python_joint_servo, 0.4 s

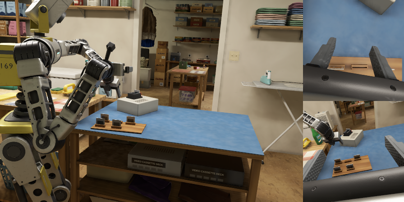R joints 10 19 16 139 -89 78 -26, 356 -118 1161, 39 92 -7, 92 -39 1, 110. L joints 99 67 -121 129 50 -91 -52, 381 359 947, 29 50 -82, 87 -50 0, 63. Torso joints 454. Base. Camera 262 -1207 1280, 22 95 -22, 98 -21 5
right.servo_j([0.169, 0.327, 0.273, 2.428, -1.550, 1.367, -0.457])
right.gripper.move(0.110)
left.servo_j([1.736, 1.161, -2.116, 2.255, 0.870, -1.593, -0.899])
left.gripper.move(0.063)
torso.move(0.454)
base.move(0.000, 0.000, 0.000)

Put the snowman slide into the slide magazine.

right.servo_j([0.170, 0.327, 0.273, 2.429, -1.550, 1.367, -0.456])
left.servo_j([1.575, 0.885, -2.094, 2.338, 0.930, -1.740, -0.446])
